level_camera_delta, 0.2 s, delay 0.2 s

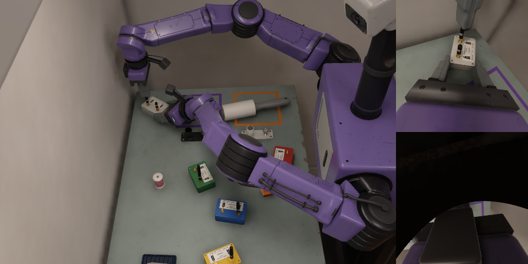R -248 931 973, 0 100 0, 6 0 100, 0. L -193 993 945, -67 55 51, 61 0 79, 54. Base. Camera 1815, -6 76 65, 100 8 0

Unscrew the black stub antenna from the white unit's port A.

R500495500500500500500 L499500500500500500490 B500500500
